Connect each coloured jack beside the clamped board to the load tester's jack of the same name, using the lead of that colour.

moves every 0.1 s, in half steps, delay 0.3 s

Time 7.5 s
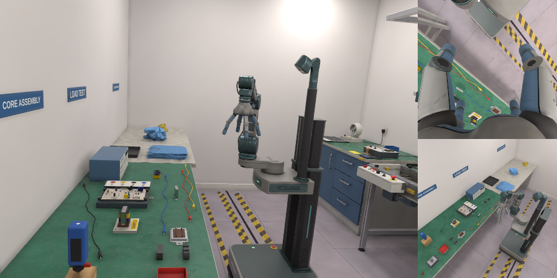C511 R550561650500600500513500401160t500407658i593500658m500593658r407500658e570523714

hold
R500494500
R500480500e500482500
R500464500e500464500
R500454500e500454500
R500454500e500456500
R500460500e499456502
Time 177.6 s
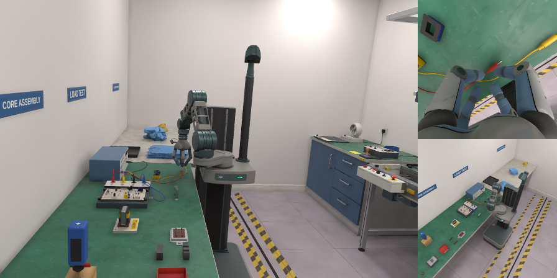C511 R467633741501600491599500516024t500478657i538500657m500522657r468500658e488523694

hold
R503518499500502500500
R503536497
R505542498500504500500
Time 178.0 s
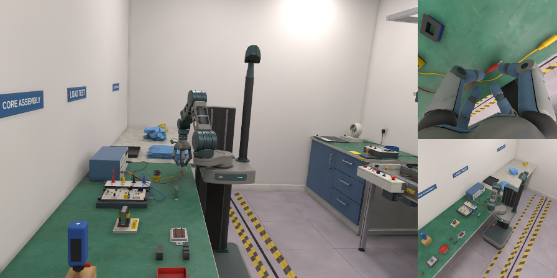C511 R467633741501600491599500516024t500478657i543500657m500522657r468500658e488523694

R503536499
R502530501
R500520500
R501510498
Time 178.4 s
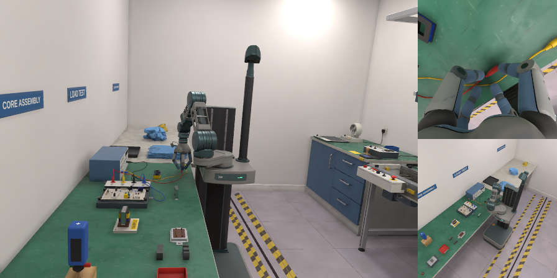C511 R468641740501600491599500513024t500478657i543500657m500522657r468500658e487526698

hold
R501504498498500499500
hold
hold
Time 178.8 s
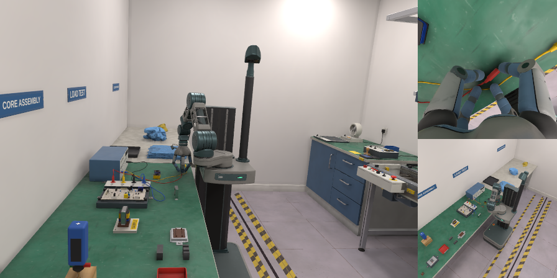C511 R468643741501600492599500513024t500478657i545500657m500522657r468500658e486527699

hold
Rt500504501m500497500
hold
Rt500504501
Rt500504500m500497500
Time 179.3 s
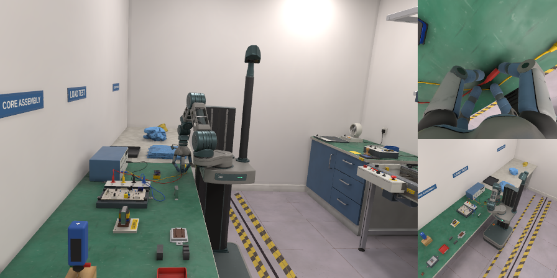C511 R468643741501600492599500513023t500479658i544500657m500521657r468500658e486527699

Rt500505500
Rt500505499m500497500
Rm500497500
Rt500504498
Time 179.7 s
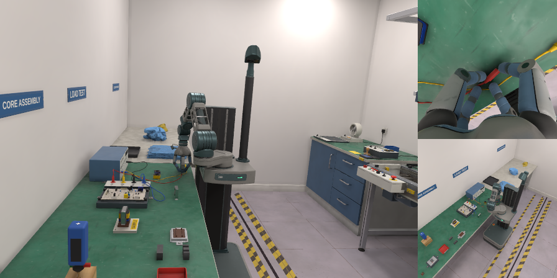C511 R468643741501600492599500513014t500485658i544500657m500518657r468500658e486527699

Rt500505498m500497500
Rt500505498m500497500
Rt500504499m500496499
Rt500502500m500496499
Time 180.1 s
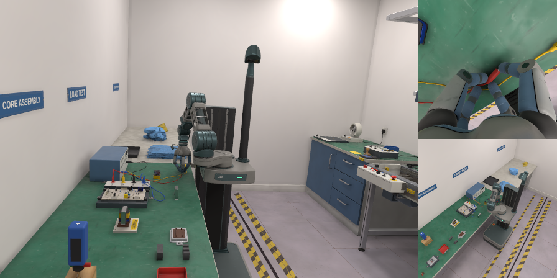C511 R468643741501600492599500513007t500489657i544500657m500515657r468500657e486527699

Rt500500501m500495498
Rt500499500
Rt500498499
Rt500497500
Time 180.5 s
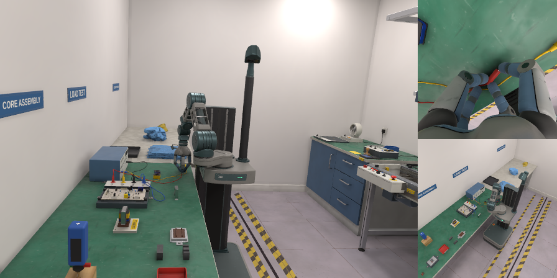C511 R468643741501600492599500513005t500490658i544500657m500513658r468500657e486527699

Rt500498499
Rt500500499
Rt500503499i499499500m500499500
hold
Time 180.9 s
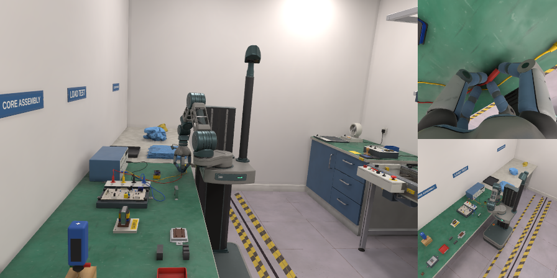C511 R468643741501600492599500513006t500486658i544500657m500511657r468500657e486527699

hold
hold
hold
R501490498
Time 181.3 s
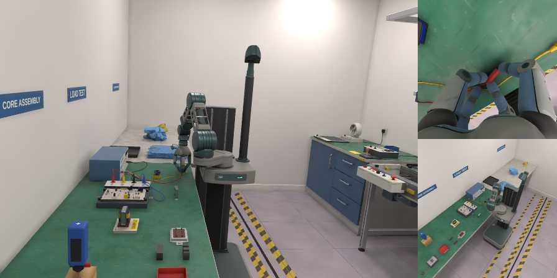C511 R468643741501600492599500513005t500487657i544500657m500511657r468500657e486527699

R500478500
R499464502t500501500
R499460502t500502500m500497499
R500472500t500503500
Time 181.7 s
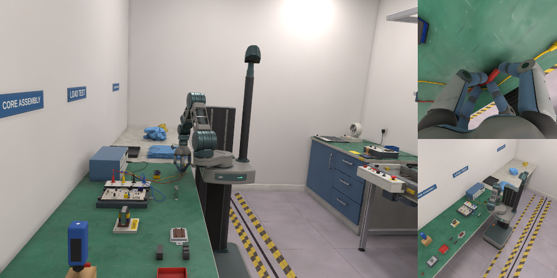C511 R468641741501600491599500513005t500487657i544500657m500512658r468500657e486526698

Rt500504499m500496498
Rt500505498
hold
hold
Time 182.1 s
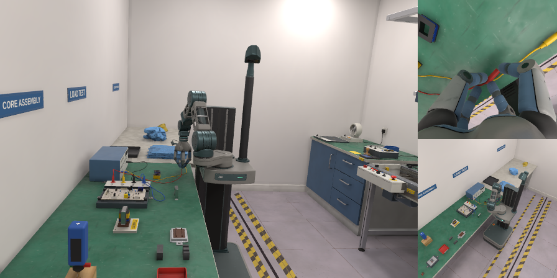C511 R468636741501600491599500513004t500488658i544500657m500512658r468500657e487524696

R499472491
R499442478501500503500
R500414460502500505500e526452429
R499400444505500508500e536450407
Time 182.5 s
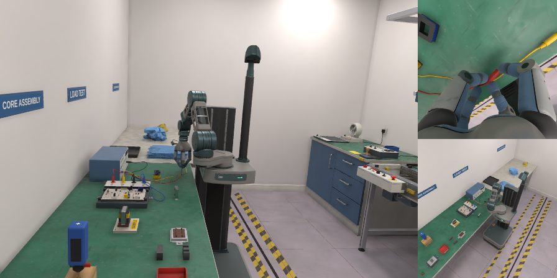C511 R468634740501600491599500513004t500489658i544500657m500512658r468500657e488523694

R494392436508500514500e544454386
R492390429508500518500e550468376
R489390430511500521500e546482370
R483392430513500524500e541498370
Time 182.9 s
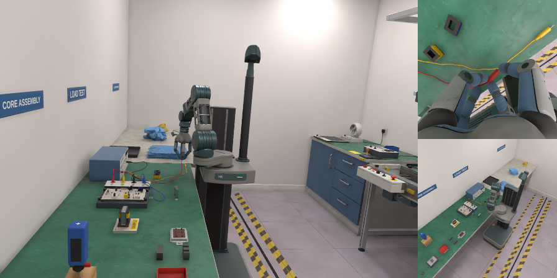C511 R467614730495600496599506514004t500489658i544500657m500512658r468500657e495513675

R474392433514500526500
R465392438516500527500
R455392447516498527500
R444396456515498529500
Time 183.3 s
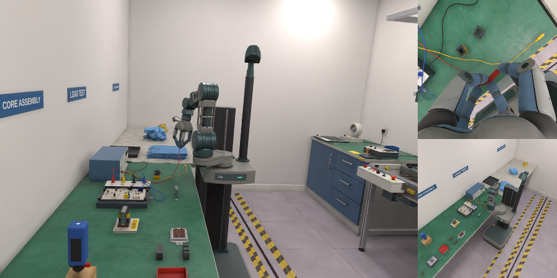C511 R463591716478597506597521515004t500489658i544500657m500512658r468500657e505512648

R429400467513500528500
R415406482512500526500
R403418503511498521500
R396434523510498519500
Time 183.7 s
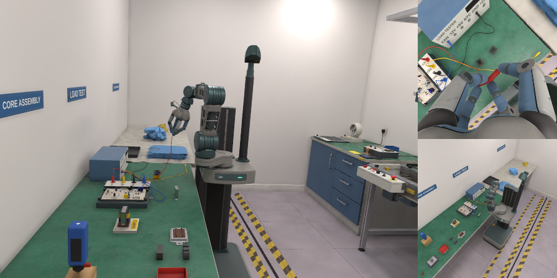C511 R452570707460590518591537518004t500489658i544500657m500512658r468500657e512515636

R393458548511494517500
R396480568510488514500
R404506586510480512500
R412526595512472509500
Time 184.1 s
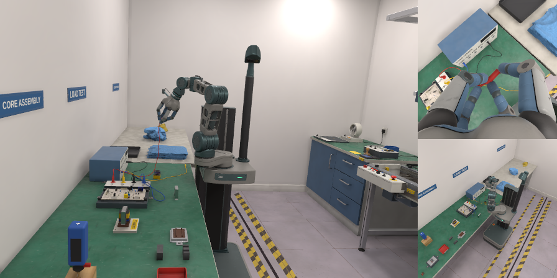C511 R431555711449583523586546523004t500489658i544500657m500512658r468500657e512513646

R423542600512462507500
R433554601514452507500
R441568602513442511500
R448578596512434515500
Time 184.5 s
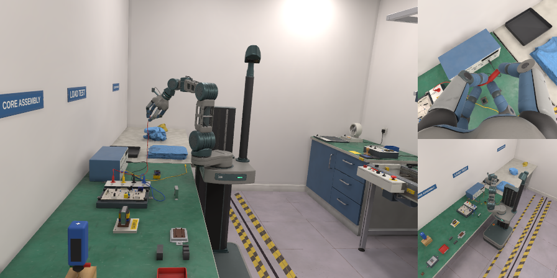C511 R412559729441578519577548543004t500489658i544500657m500512658r468500657e496511665

R457594589509430521500
R465606577506432524500
R478618560500438528500
R489626543496446528500
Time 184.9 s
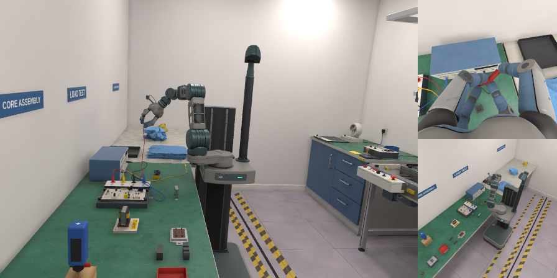C511 R401575747431572496546548575004t500489658i544500657m500512658r468500657e482517697

R497632525491456524500
R503634510488468521500
R503632499488478515500
R501630492488486509500
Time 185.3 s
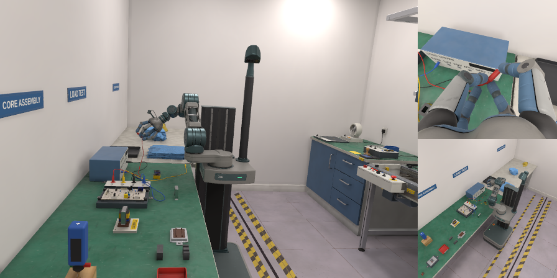C511 R397600756427559467505554584004t500489658i544500657m500512658r468500657e475535731

R488622485492490504500
R478610485495496502500
R471582487498498499500
R472554490499500497500
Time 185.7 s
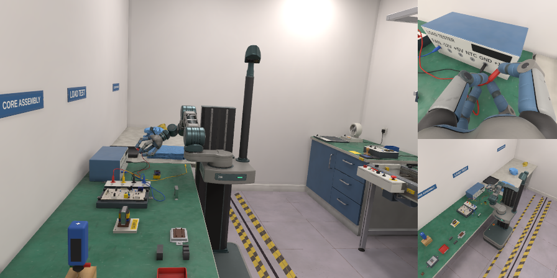C511 R397626754427550453490560579004t500489658i544500657m500512658r468500657e472554747

R481526495
hold
hold
hold
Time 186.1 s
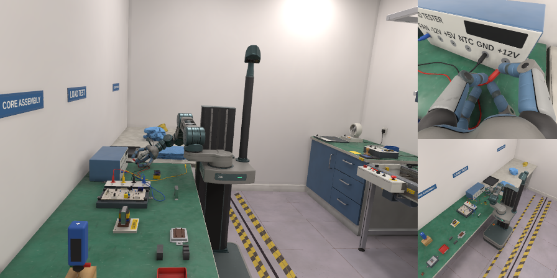C511 R391639752428550451490562578004t500489658i544500657m500512658r468500657e467564750

hold
R486508497501498498500
R473516492500496494500
R469514491
R478506496501498498500
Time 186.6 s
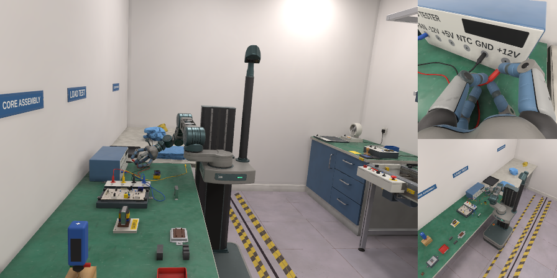C511 R391639752428550452490562578004t500489658i544500657m500512658r468500657e466564750

R486504497t500499499r498500501
R490504498t500498499r497500501
Rt500497499
R494504498t500499499
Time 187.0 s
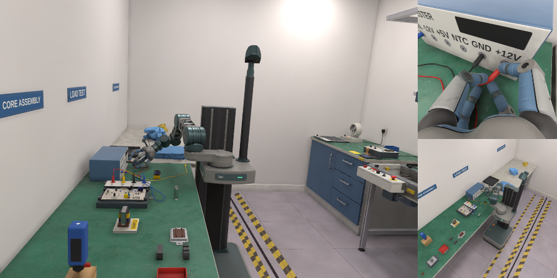C511 R386641751431552450490562578004t500489658i544500657m500512658r468500657e463565750

Rt500502499r498500501
R494504498t500504500m500497498r499500501
R492504497
R491504497
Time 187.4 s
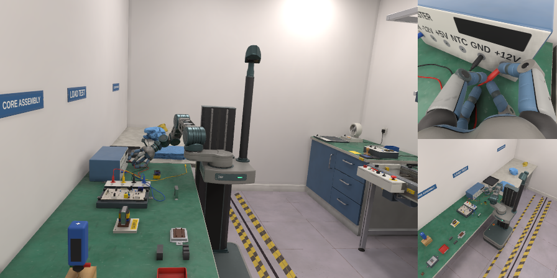C511 R386641751431553450490562578005t500485657i544500657m500510657r468500657e463565750

hold
R492504497
Rt500503498
Rt500504498r500500501
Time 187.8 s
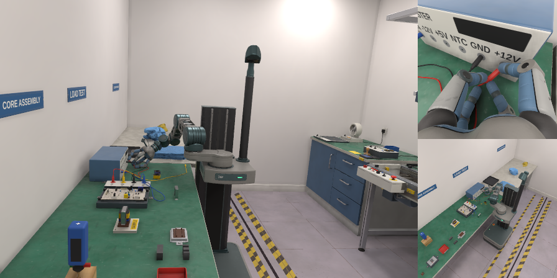C511 R386641751431553450490562578004t500487658i544500657m500510657r468500657e463565750

R494504498t500505498
R499502497500502504500t500505498r501500501
R503502499500504506500t500505498
R501502498t500499500r499500500
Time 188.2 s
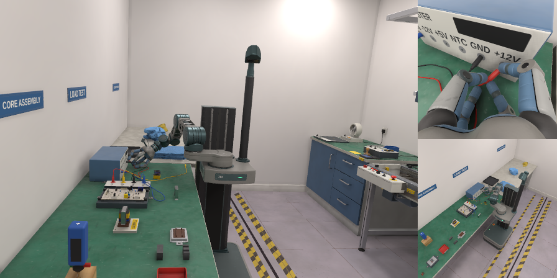C511 R386641751431553450490562578004t500488657i544500657m500511657r468500657e463565750

R497502497r497500500
R492500497r496500500
R489498500r495500501
R493494506t500503499
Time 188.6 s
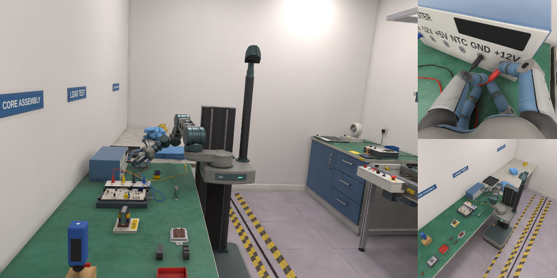C511 R386641751429551451490562578004t500488658i544500657m500511657r469500657e464565750

R501490513t500505499r499500501
R505486517500502504500
R505486515499506508500
R504490512498508510500t500498500r502500500
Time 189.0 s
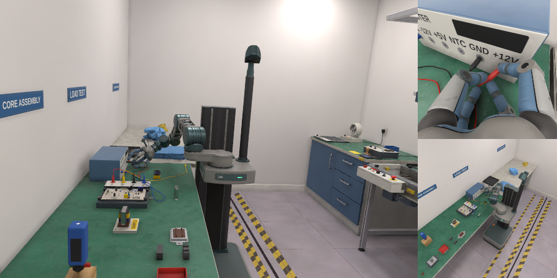C511 R385640752430551451490562578003t500487658i543500657m500510656r465500657e463565751

R503492510498508510500
R502494505498508510500
R501496503498510512500
hold
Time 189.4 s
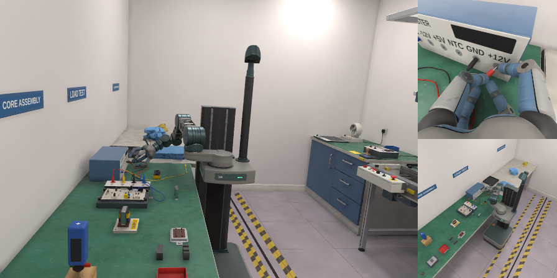C511 R386637755425547453490562578000t500490657i543500657m500508655r466500658e466565752

hold
hold
hold
R503500499497510497500t500488500i481500500m500517503r509500500e505496481
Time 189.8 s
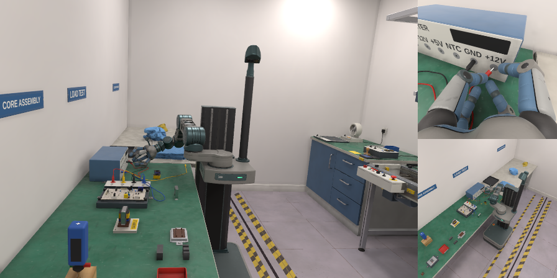C511 R386636756420542457490562578000t500488657i543500657m500507655r467500658e467566751

R505498498494520493500
R507498492491528490500
R507498492490534488500
R505496491490536486500m500502500
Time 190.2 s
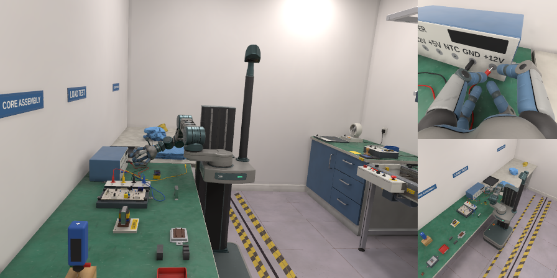C511 R386636756418543461497564577020t500480657i531500658m500518657r473500658e468564748

R501496485488538485500t500499500
R497500486488538485500
R493500485488538485500
R490502486488538485500
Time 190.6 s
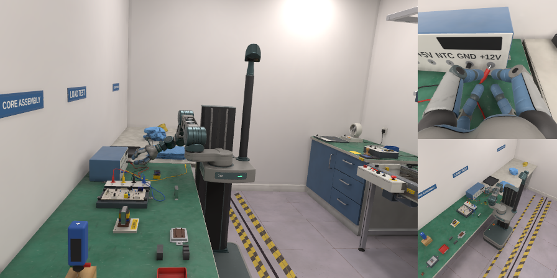C511 R387636754415548479522569569029t500476657i524500657m500524658r476500658e470555738

R488502485488536487500
R490504488490532488500
R491504490491528488500
R491504495495518492500
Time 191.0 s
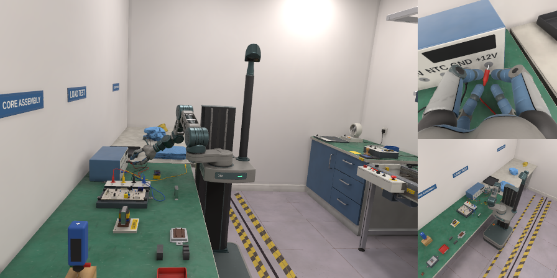C511 R386637752417555497545571554029t500476657i524500657m500524658r476500658e468546726

R494502498
R496502500500502500500
R496502499500502500500
hold
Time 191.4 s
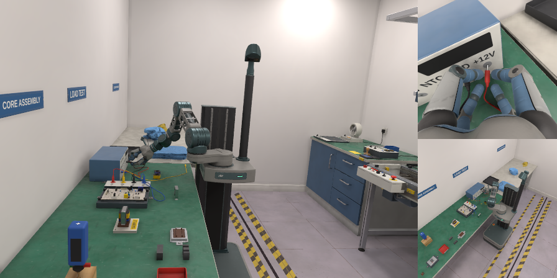C511 R384638751420560506556570544029t500476657i524500657m500524658r476500658e465542721

hold
R500500500
hold
hold
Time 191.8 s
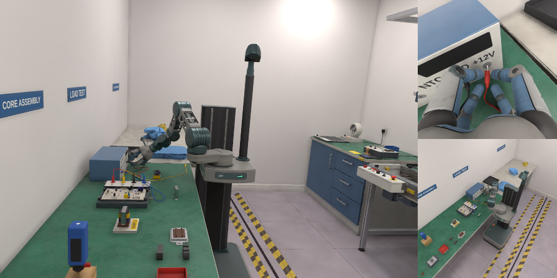C511 R384638751420560506556570543029t500476657i524500657m500524658r476500658e465542720

R496502500
R494504500
R494506500
R496506500r500500499
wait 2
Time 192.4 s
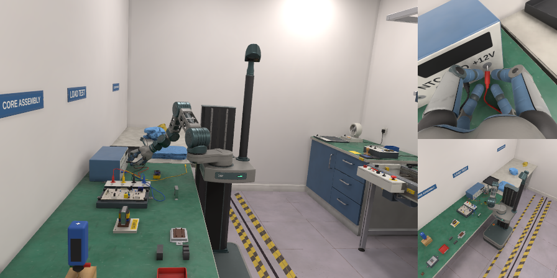C511 R383638751420560506556570543029t500476657i524500657m500524658r476500658e464543721

Rr499500500
hold
Rr499500501
Rm500497500r503500500
Rr503500500
Rr503500500
Rm500497500r503500500
hold
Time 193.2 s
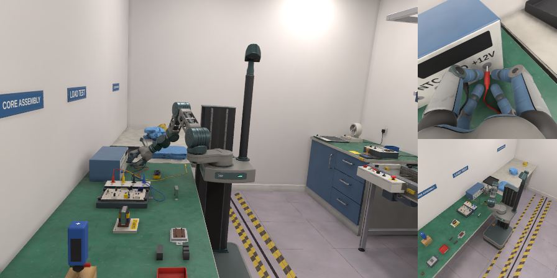C511 R383639751420560506556570543027t500476657i524500657m500522658r478500657e464543721

Rm500497500r503500500
Rm500497500r503500500
Rm500497500
Rm500497500r503500500
Rm500497500
Rr503500500
Rm500497500
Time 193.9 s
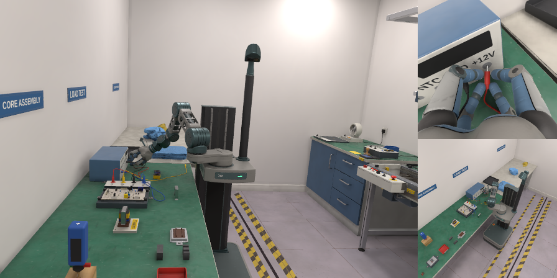C511 R383639751420560506556570543023t500476657i524500657m500517658r482500657e464543721

Rr503500500
hold
Rm500497500r503500500
hold
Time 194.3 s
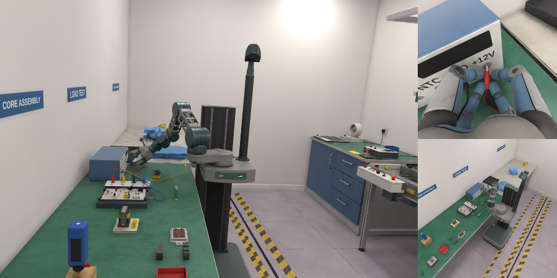C511 R383639751420560506556570543021t500476657i524500657m500516659r483500658e464543721

hold
hold
hold
R499498502498494499500
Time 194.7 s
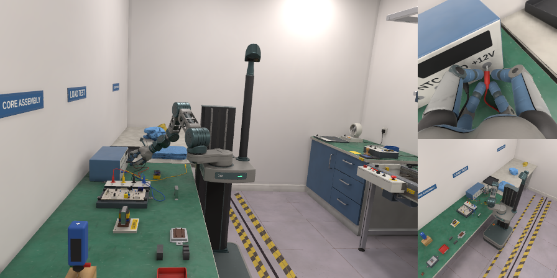C511 R383639751420560506556570543021t500476657i524500657m500516660r483500659e464543721

R500496504498488499500m500496498r505500499
R503494510496484499500m500496498
R505492510494480498500m500495498r505500498
R504492512492478497500m500496498r506500497
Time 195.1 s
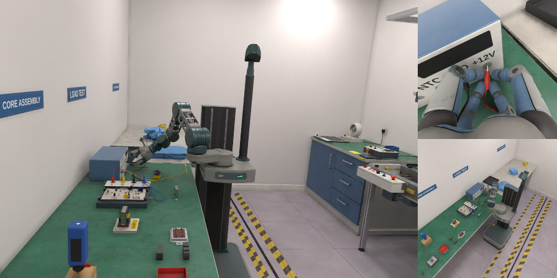C511 R383639751420560504555571544020t500476657i524500657m500515659r484500659e464544722

R502492511491478497500m500499499r502500499
R502490511489478496500
R502490511489478496500r499500500
R501490513488480493500
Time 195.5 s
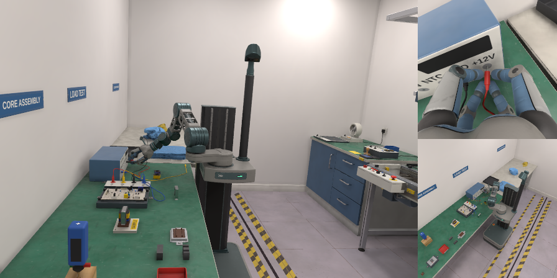C511 R384637753422561490550572549016t500476657i524500657m500511658r489500657e465546729

R500490513488482493500
R498490512488484493500
R498492510489486494500r501500500
R499494508489490494500
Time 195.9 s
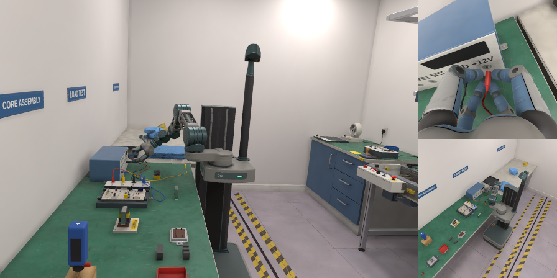C511 R384635755427563474546574550017t500476657i524500657m500512658r488500658e463548738

R498494506491492495500
hold
hold
hold
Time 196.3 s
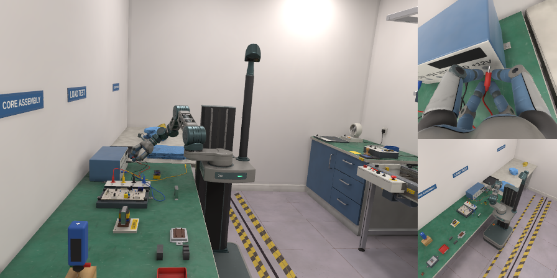C511 R384634756433564463545575548017t500476657i524500657m500512658r488500658e462551745

hold
hold
Rt500504501i497500501
hold
